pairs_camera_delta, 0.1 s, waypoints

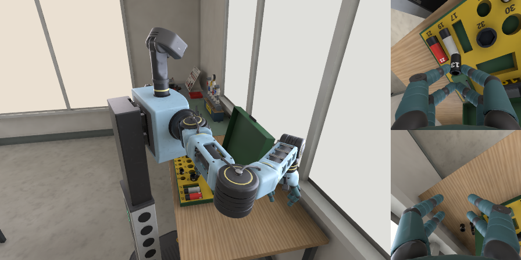R 314 247 777, 4 89 46, -93 -14 34, 43, tips 19 -30 131, 19 29 131, -19 29 131, -19 -30 131. L 35 215 1089, 1 97 25, 29 -24 93, 15, tips 18 15 130, 19 -16 130, -19 -6 127, -19 6 127. Base. Camera 812, -1 -89 -45

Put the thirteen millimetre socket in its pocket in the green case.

R: position x=+0 y=+0 z=-1 grip=-1 thumb thumb_x=+0 thumb_y=+1 thumb_z=+0 middle middle_x=+0 middle_y=+0 middle_z=+0 ring ring_x=+0 ring_y=+0 ring_z=+0 | L: position x=-33 y=-26 z=+56 rotation rx=+10.4 ry=-30.0 rz=-7.2 grip=-14 thumb thumb_x=+0 thumb_y=-10 thumb_z=-4 index index_x=+0 index_y=+15 index_z=-6 middle middle_x=+0 middle_y=+5 middle_z=-3 ring ring_x=+0 ring_y=-5 ring_z=-3 | base forward=+1 left=+0 turn_left=+0.0
